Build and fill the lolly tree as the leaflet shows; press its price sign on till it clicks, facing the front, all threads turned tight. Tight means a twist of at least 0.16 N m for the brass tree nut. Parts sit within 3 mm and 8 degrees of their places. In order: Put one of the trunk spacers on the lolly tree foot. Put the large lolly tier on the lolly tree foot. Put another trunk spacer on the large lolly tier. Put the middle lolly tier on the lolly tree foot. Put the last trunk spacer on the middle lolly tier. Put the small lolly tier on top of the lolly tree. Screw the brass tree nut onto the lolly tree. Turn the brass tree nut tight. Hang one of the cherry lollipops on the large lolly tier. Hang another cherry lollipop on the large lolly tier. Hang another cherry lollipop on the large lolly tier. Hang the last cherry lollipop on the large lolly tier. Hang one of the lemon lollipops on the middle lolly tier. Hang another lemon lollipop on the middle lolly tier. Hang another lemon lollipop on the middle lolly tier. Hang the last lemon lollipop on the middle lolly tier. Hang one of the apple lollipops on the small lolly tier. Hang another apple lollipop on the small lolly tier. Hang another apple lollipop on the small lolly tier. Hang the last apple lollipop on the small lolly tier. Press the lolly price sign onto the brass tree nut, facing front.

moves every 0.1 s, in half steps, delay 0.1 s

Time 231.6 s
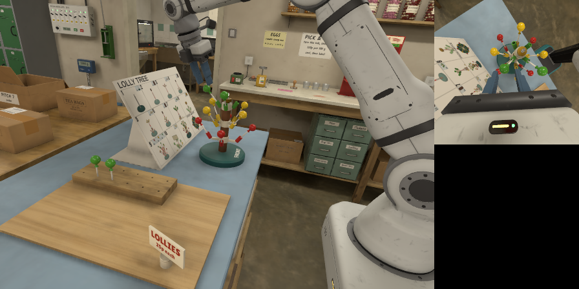C524 R492537451535592518567489427037e544475383

R425504422498512510500
R424522420498516516500
R426540420497518518500
R428548419497518520500
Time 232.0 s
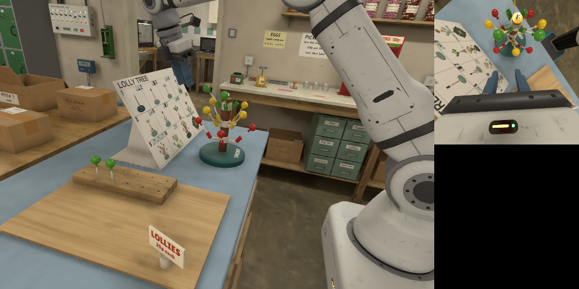C524 R477540435528595514561494421037e539476377

R427554421495518519500
R429558424495520519500
R432560425495520519500
R432562425492520521500
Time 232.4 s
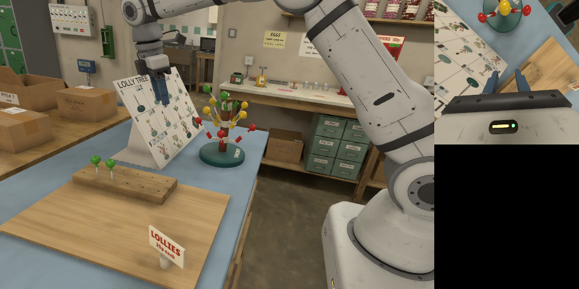C524 R463552420517598509550499413037e534478373

R434562426492520521500
R433564429493520519500
R436562431494518517500
R441558435492514514500
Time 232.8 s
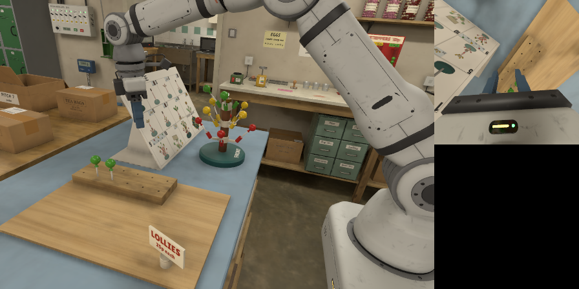C524 R449564405506600503538500407037e529481369

R449550442494510510500
R454542452497506507500
R463536462499504504500
R473528470
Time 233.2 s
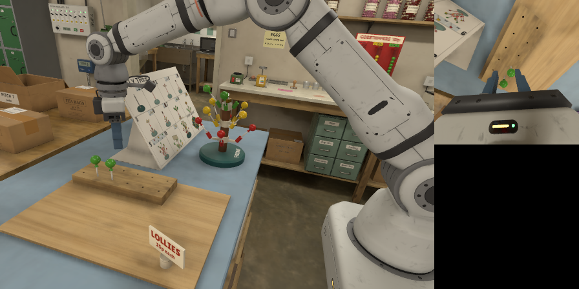C524 R440573395501600500533500405037e523486366

R484520481
R491512490
R495506496
hold
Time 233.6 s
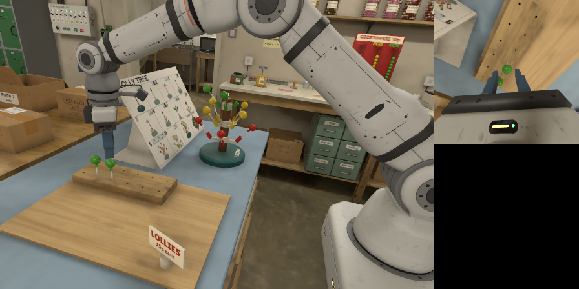C524 R438577393500600500532500405037e521488366

hold
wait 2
R501510498
R501524498
R501538498
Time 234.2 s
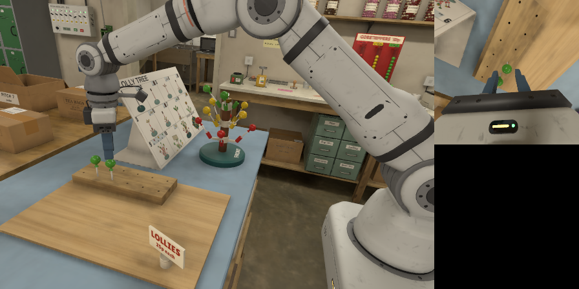C524 R437579392500600500532500405037e520489366

R501542498
R501536498
R500526500
R500512500
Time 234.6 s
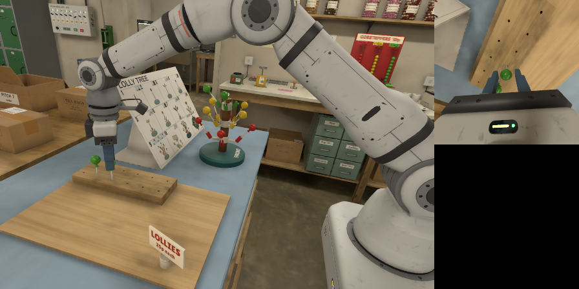C524 R437586392500600500532500405037e519491366

R500504500
hold
R500500500500500500463
hold
hold
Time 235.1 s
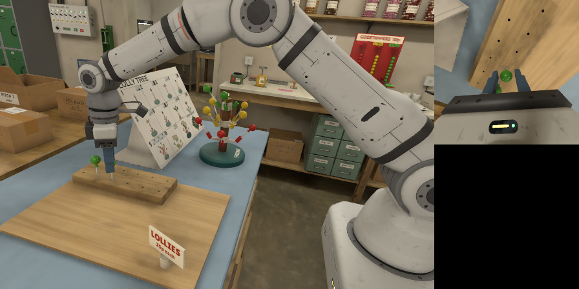C524 R437586392500600500532500405031e518492366

hold
hold
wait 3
R500490500
R500478500
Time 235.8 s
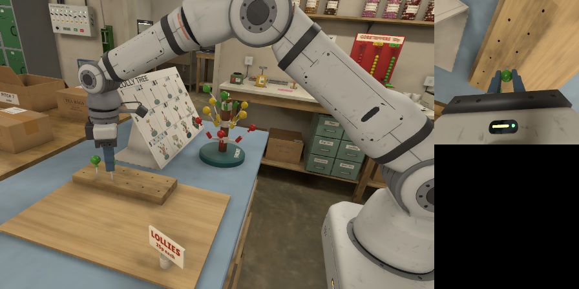C524 R437586392500600500532500405023e518492366

R501460503
R504446501
R518432505
R534424507501500503500
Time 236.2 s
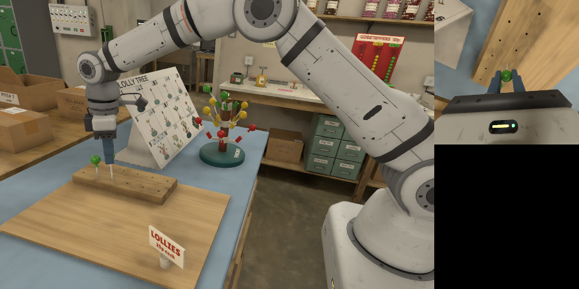C524 R438578393500600500532500405023e522487366

R557424509502500505500
R573428511502500507500
R587436514502500511500
R592442518502500516500
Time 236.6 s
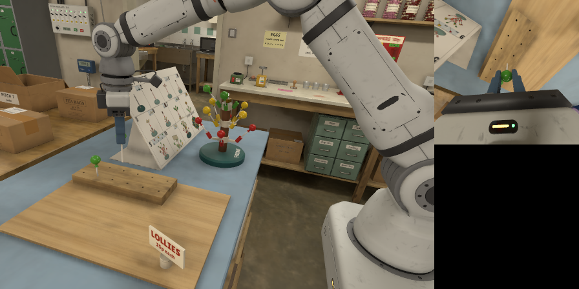C524 R449564394496600501532502405023e537472364

R597448522504500517500
R595452526504500517500
R596458528504500517500
R597460531504502517500
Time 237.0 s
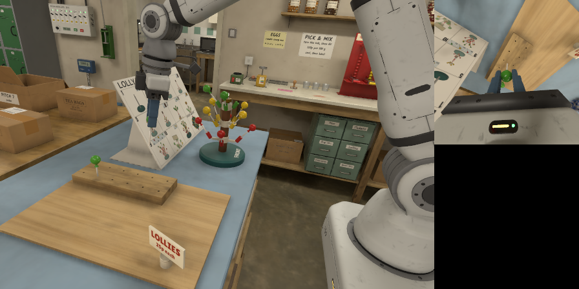C524 R468554399483599504532509406023e558459360

R598462535504502517500
R596464539504500517500
R595468543504500517500
R594468546504500517500
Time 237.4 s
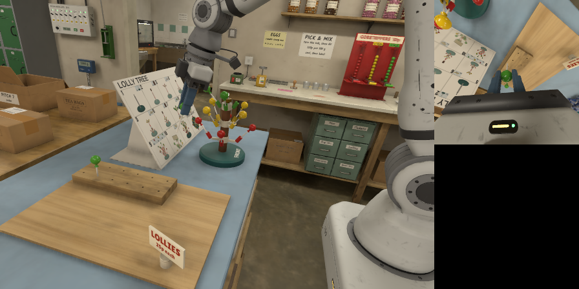C524 R488547406471596506530515406023e577453355

R592468550504502517500
R593470555504502517500
R591472558504500519500
R588474561504500519500
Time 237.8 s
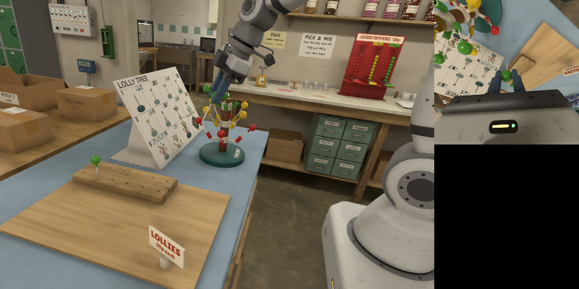C524 R506541416460591509527521406023e590450349

R584474566504500519500
R581474569504502517500
R575474572504502517500
R569478571505500515500
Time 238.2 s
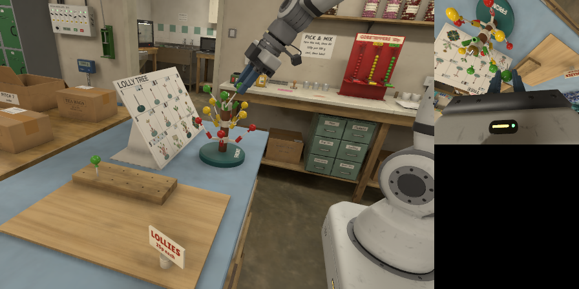C524 R523535429448585511523527407023e594450347

R560482568503500510500
R549486562502500505500
R536490550
R525494542
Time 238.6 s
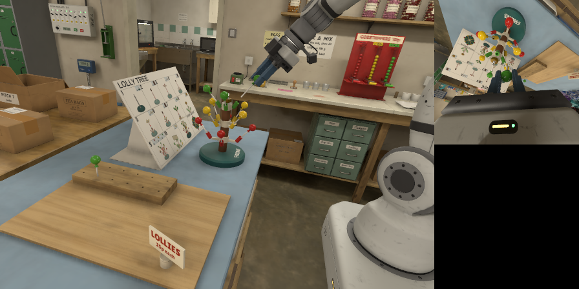C524 R534532442442581513521530407023e593451352

R515496529
R508500518
R503498508
R501500503
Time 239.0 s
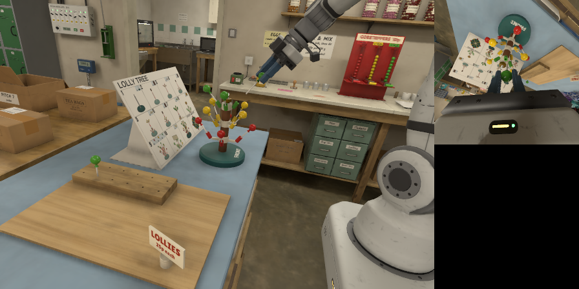C524 R537531447442581513521530407023e593451356

hold
hold
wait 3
R495504502
R488510504501502498500
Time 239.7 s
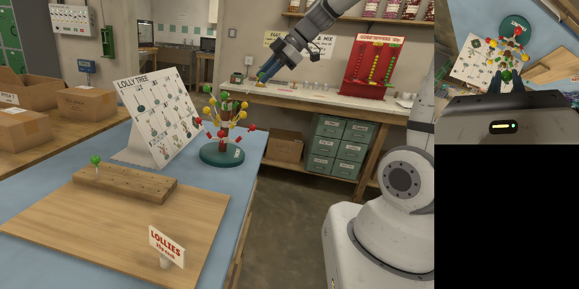C524 R537531447442581513521530407023e593451356

R481520506500502496500
R476526506500502494500
R476526508502500494500
R478524507501500496500
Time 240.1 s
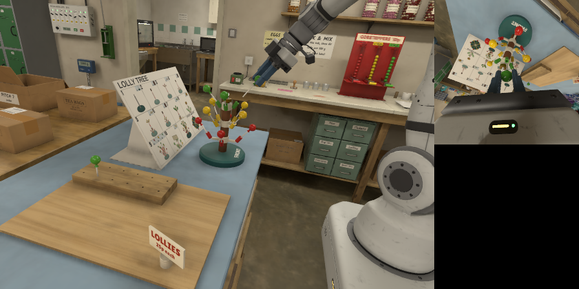C524 R533535448445582514521530407023e591452359

R483522504
R487520501
R487520501
R487522501
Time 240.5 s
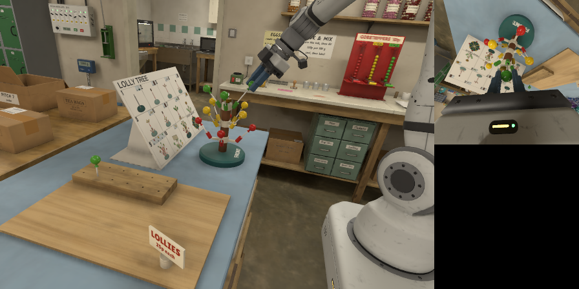C524 R530540449446583514522530407023e589452362

R488520504
R490514503
R496506500
R498502499
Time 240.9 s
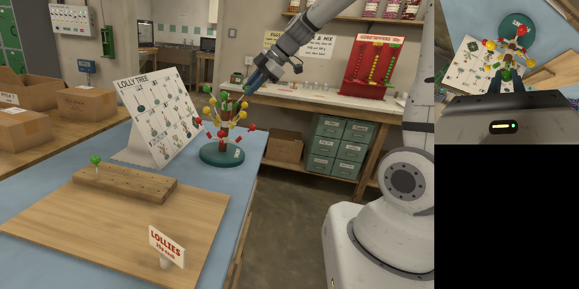C524 R528543450446583514522530407023e588453364

hold
hold
R500500500501500498514
hold
R500500500500500500500
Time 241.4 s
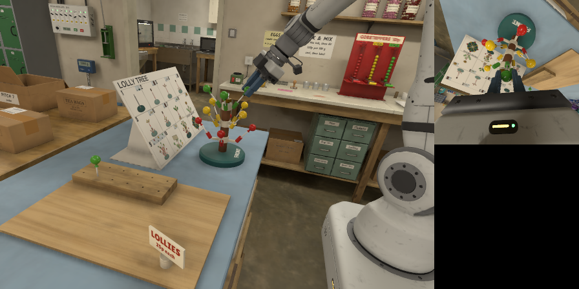C524 R528543450447583515522530407023e588453364

hold
hold
hold
hold
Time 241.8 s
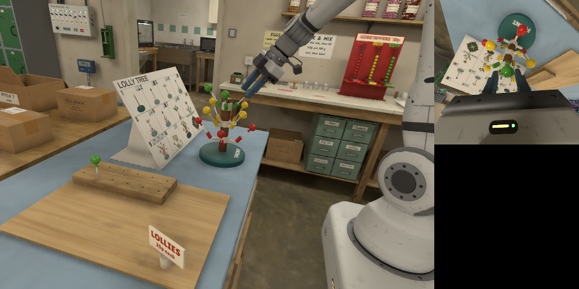C524 R528543450446583514522530407037e588453364

hold
R504490500
R510480495
R513460483
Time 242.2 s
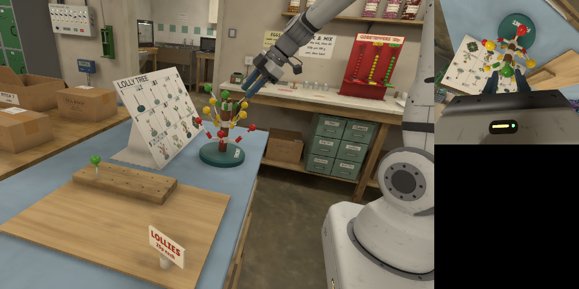C524 R528542450446583514522530407037e589452363

R508448467
R490446449501500498500
R465456435502500494500
R440474432503502493500
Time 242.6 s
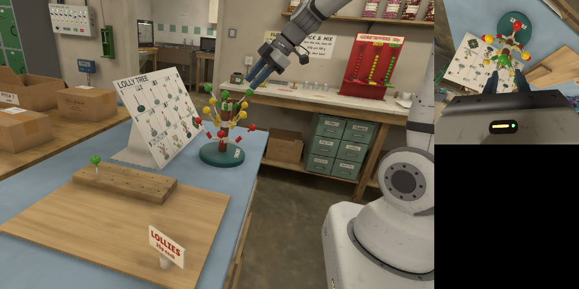C524 R528533442447584515522530407037e592451352

R427492434504502491500
R419508437502502488500
R414518444502500488500
R412526449504500489500
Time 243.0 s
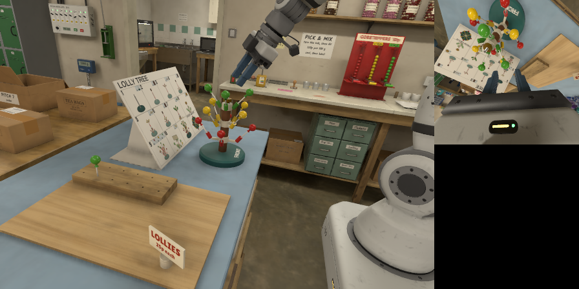C524 R514532429454587518523531408037e591450349

R413534454504500489500
R412538456504502489500
R413542458504502491500
R412544462504500491500
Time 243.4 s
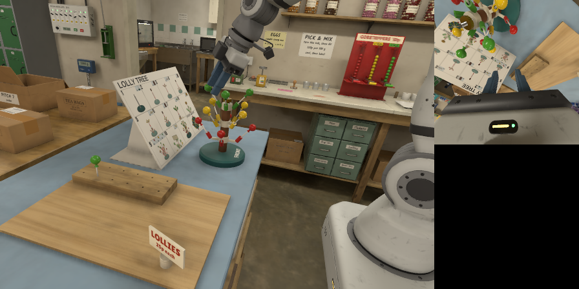C524 R496539420462590521525532408037e583451353

R414546463504500491500
R413548465504502489500
R415550465504502489500
R414550467504500489500
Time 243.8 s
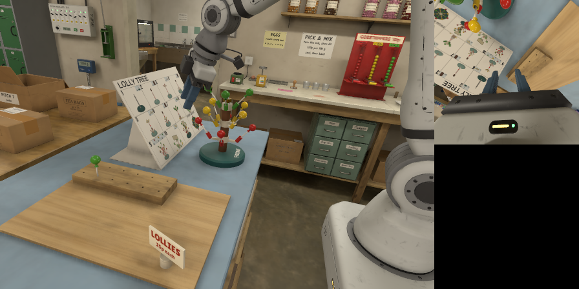C524 R479548413469592524526532409037e567455358

R413550469504500491500
R413550469504502491500
R414550467504502489500
R414550467504502489500
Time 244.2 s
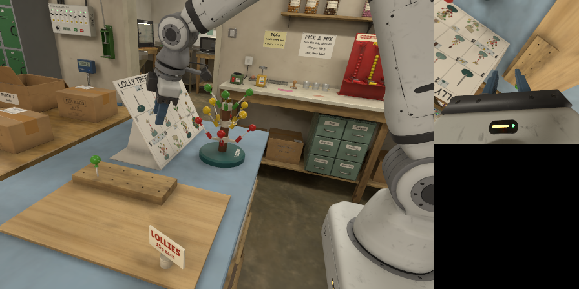C524 R461558407476593527528533410037e550463360

R414550467505500491500
R416548468505500493500
R417546466
R423542466501500498500
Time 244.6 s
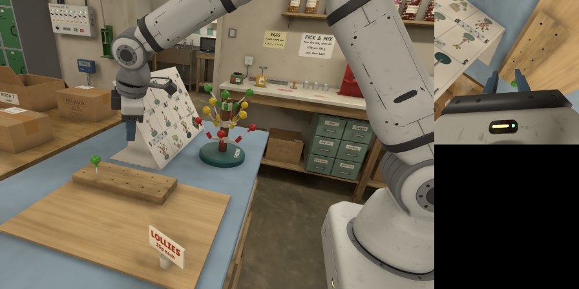C524 R444568401483594530530534411037e533474359

R429536468
R443528474
R455522478
R472516485
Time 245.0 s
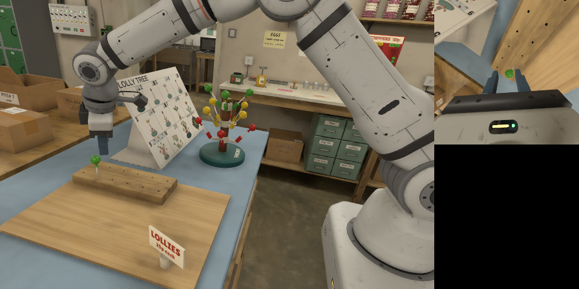C524 R431575395484594530530534411037e523484358

R482510491
hold
R498500499
hold
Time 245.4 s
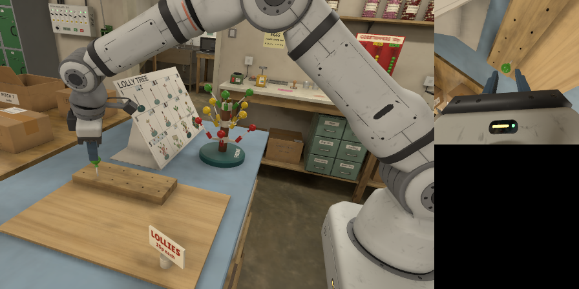C524 R428577393483594530530534411037e521486358

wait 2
R499510504
R495522509
R492536514
R492540516
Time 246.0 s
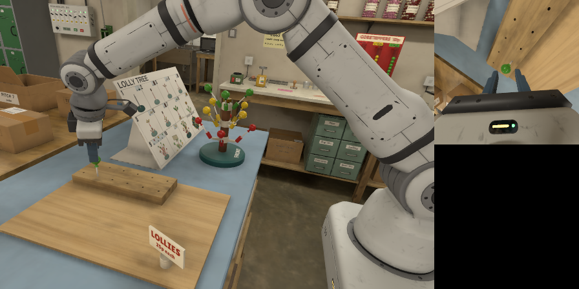C524 R427579394483594530530534411037e520487358

R495536513
R495524509
R499512504
hold
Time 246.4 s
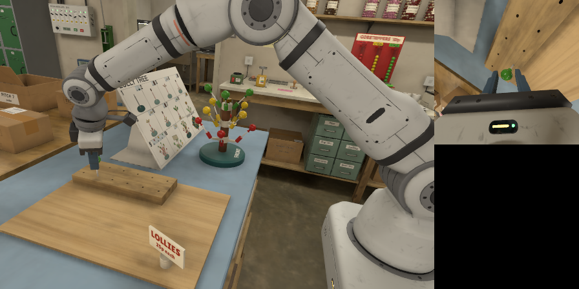C524 R426586396483594530530534411037e517491360

hold
R500498500500500500463
R500500500
hold
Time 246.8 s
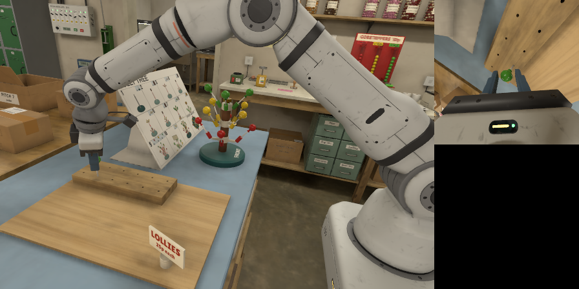C524 R426586397483594530530534411036e517491360

hold
hold
hold
hold
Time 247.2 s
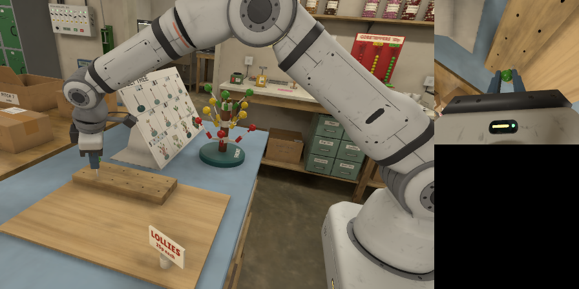C524 R426586397483594530530534411023e517491360

hold
R500490500
R499478502
R501458503
R502444505
R513428511
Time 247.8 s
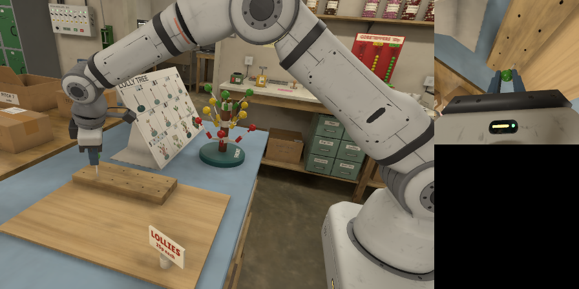C524 R426582397483594530530534411023e518490360

R523422519
R542420531496502500500
R554426538493500502500
R566434545489500502500
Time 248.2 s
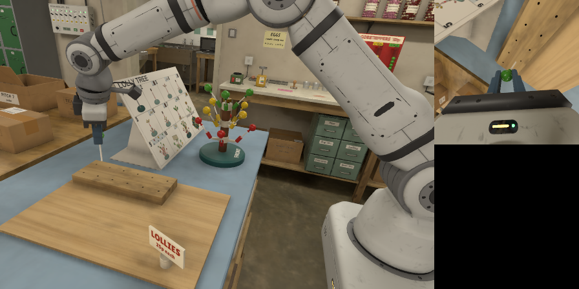C524 R431566401483594528529532410023e528480361

R570440546489500502500
R573444549486502503500
R575446550486502503500
R576450553485500505500
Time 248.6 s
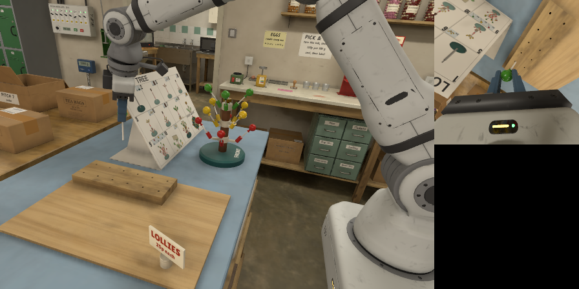C524 R443555409481596522529526408023e537472364

R576452553485500505500
R578456553484500502500
R577458555484500502500
R579460558484500502500
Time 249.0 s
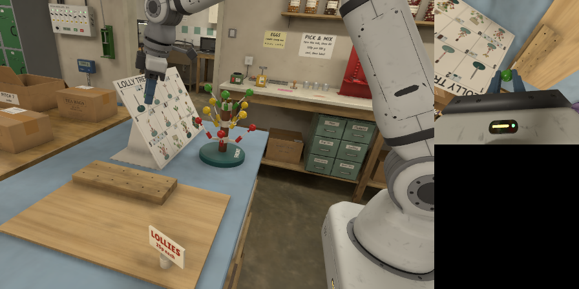C524 R461545421478597510528516405023e552464369

R578462560484500502500
R578464560484500502500
R577468562484502502500
R576470563484502502500
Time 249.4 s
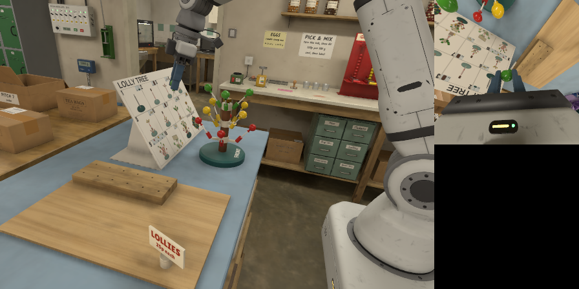C524 R476537433475597499528506404023e560462374

R578472564484500502500
R578478566485500501500
R574480569485500501500
R574486571487500501500
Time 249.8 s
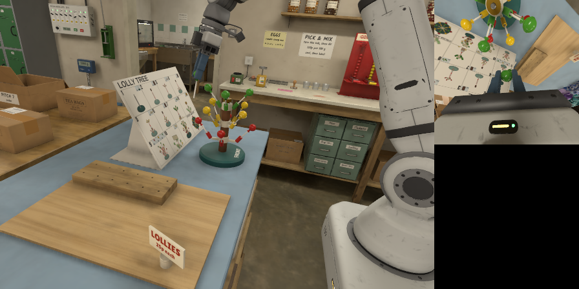C524 R492532445473596489527496404023e565464382

R572490575487500501500
R570496574487500501500
R566500574487500501500
R558508571489500502500
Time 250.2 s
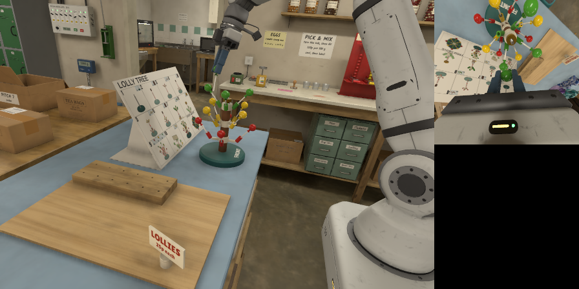C524 R506530460472594479527487405023e568469393

R550512564493500502500
R538516553
R527516540
R518514526
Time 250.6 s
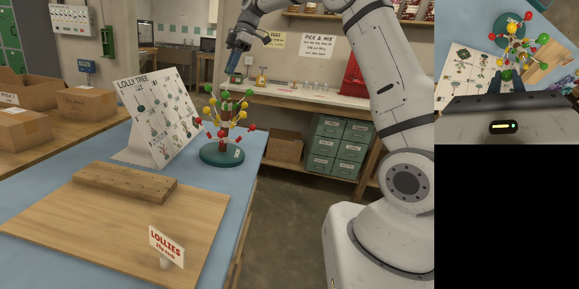C524 R515532472471592475528483405023e569475403

R510510514
R503504508
hold
hold
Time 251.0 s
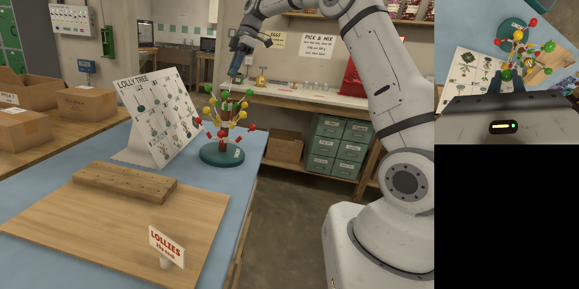C524 R517534475471593476528484405023e570476404

hold
hold
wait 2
R500504494
R502512488500502500500
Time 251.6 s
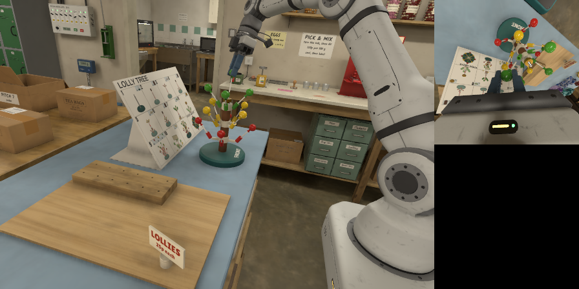C524 R517535475471593476527484405023e570476404

R502518484
R503520482502502501500
R500520483
R498520484
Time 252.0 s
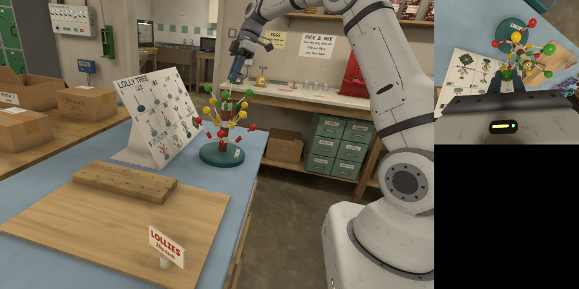C524 R517538472471593476526484405023e570474402

R497520486
R497522486
R497518486
R498514489
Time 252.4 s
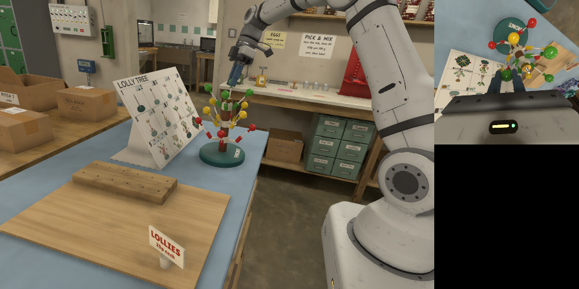C524 R517543469471593477526484405023e571472399

hold
hold
R500500500
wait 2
R500500500500500500514
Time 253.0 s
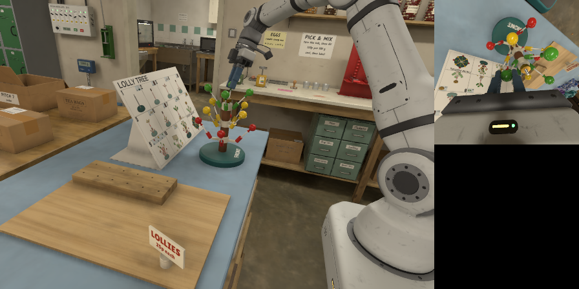C524 R516544468471593477526484405023e570471399

hold
hold
hold
hold
